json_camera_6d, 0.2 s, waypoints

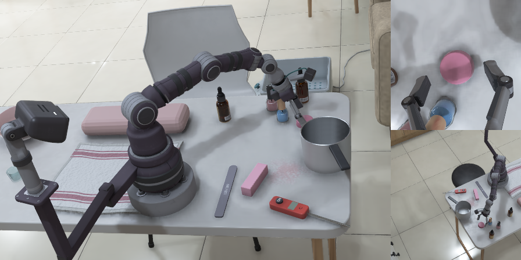R 286 -44 1532, 55 65 53, -1 63 -77, 68. Camera 908, -19 -81 -56
{"arm": {"position": [0.286, -0.044, 1.532], "rotation": [0.837, -0.417, -0.354, -0.011, 0.634, -0.773], "gripper": 0.068}}

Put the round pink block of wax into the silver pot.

{"arm": {"position": [0.291, -0.035, 1.540], "rotation": [0.836, -0.422, -0.350, -0.004, 0.634, -0.774], "gripper": 0.068}}
